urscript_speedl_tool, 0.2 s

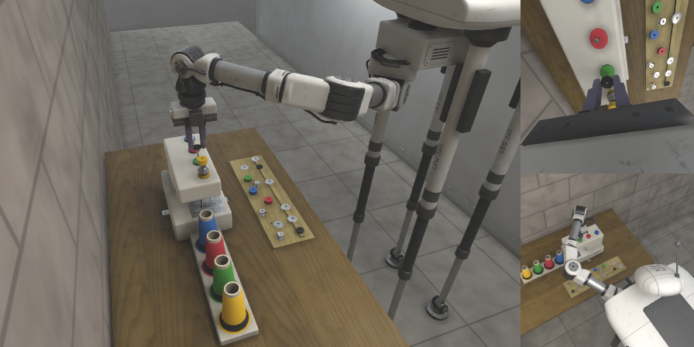R -169 533 880, -1 100 0, 94 1 33, 21. Base. Camera 775, 0 58 81, 100 0 0

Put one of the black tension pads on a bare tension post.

speedl(in_tool([0.001, 0.000, 0.025, 0.00, 0.00, 0.00]), a=5)
rq_move(254)
set_base([0.000, 0.000, 0.00])
